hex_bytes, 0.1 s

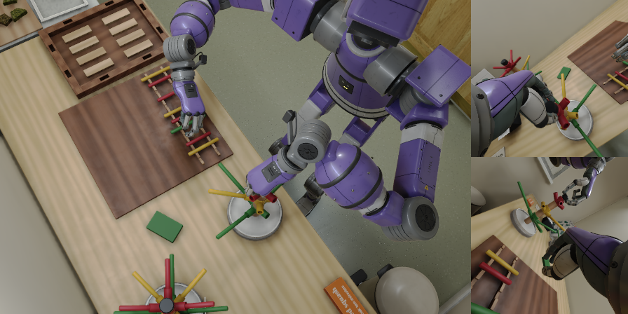R -62 1126 572, -21 87 -45, 51 -30 -81, 14, tips 15 32 124, 23 61 126, 6 61 125, -10 40 66. L 130 1005 370, 12 99 11, 87 -16 47, 23, tips 14 -23 124, 23 -60 125, 6 -63 125, -10 -43 55. Base. Camera 1266, 6 92 40, 100 -6 0

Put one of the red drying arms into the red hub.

8436AF8128438867CFD97800800800800800800800800800800800800800800800800800800E95800800800800800800800800800800800800800800800
